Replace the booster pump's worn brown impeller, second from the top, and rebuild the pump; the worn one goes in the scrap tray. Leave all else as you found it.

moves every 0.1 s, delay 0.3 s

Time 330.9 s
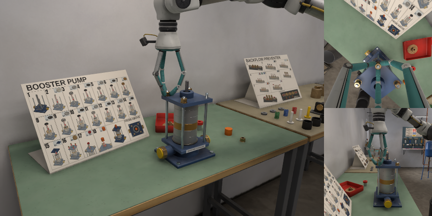C518 R506560470500600500565500576014t500487698i512506698m489507699e597475483

Rt500498500i501501500m499501500
R501498499t500498500i502501500m499500500
Rt500498500i502502500m498501500
R501499499t500497500i502501500m497501499
hold
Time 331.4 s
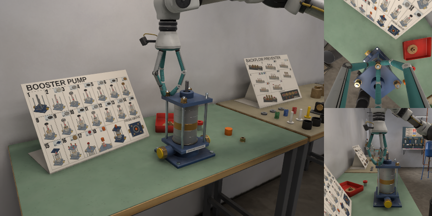C518 R506559470500600500565500576019t500484699i514507699m487509700e597475483

Rt500498500i502501500m497501500
Rt500498500i502502500
R501495499
R501488499
R502477499500495500500
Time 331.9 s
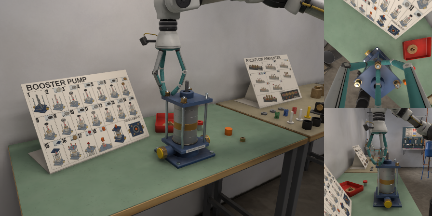C518 R506559470500600500565500576025t500481699i517509699m484510699e597475483

R503466500500487500500
R510460502500477500500
R519459505500467500500e518485513
R534466510500461500500e529481526
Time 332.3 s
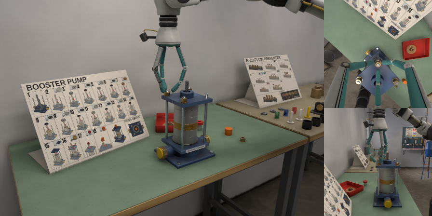C518 R506555470500600500563500577028t500480699i518510699m483510699e597473483

R548476514500458500500e541483539
R559490518500457500500e549488548
R564502520500457500500
R565513520500457500500
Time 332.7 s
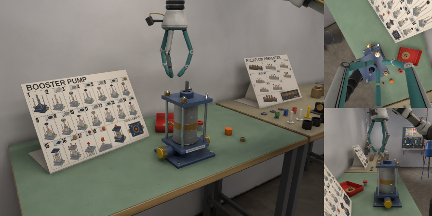C518 R513542472500600500530500595028t500480699i518510699m483510699e603468487

R564521519500457500500
R562528518500456499500e550518546
R560534518500456499500e547522541
R557538516500457499500
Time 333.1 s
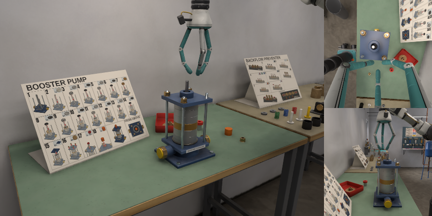C518 R534543479499600500480500598028t500480699i518510699m483510699e621465504

R555542516500457499500
R552545515500457499500
R549548514500457499500e539535527
R545552512500457499500e537537524
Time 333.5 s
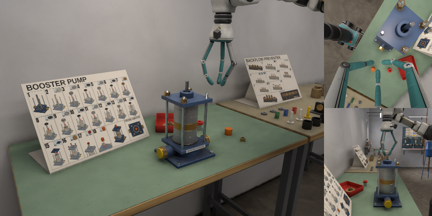C518 R555555486499600500435499576028t500480699i518510699m483510699e638472519

R542555511500456499500e535538521
R537558510500456500500e532539518
R532561509500456500500e526539515
R526560507500457500500
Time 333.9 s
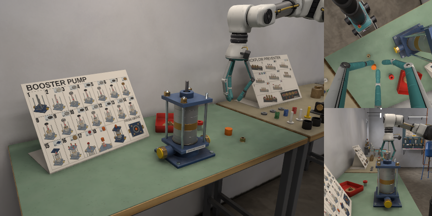C518 R571572491500600500406500535028t500480699i518510699m483510699e652483528

R519558504501457500500
R512550502501460500500
R507542500501465500500
R503529500500474500500
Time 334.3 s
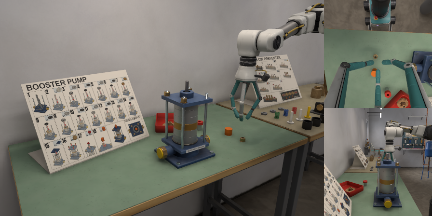C518 R582592494500600499401500484028t500480699i518510699m483510699e661496534

R501516499
hold
hold
hold
